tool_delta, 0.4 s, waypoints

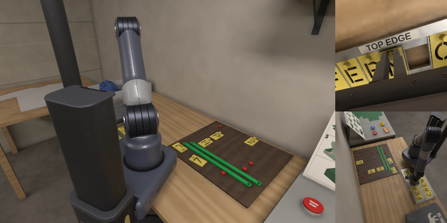R -164 587 904, 8 100 4, 64 -2 -77, 11. Base. Camera 625, -1 45 89, 100 1 0

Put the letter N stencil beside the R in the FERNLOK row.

R503503506507494500496 B500500500
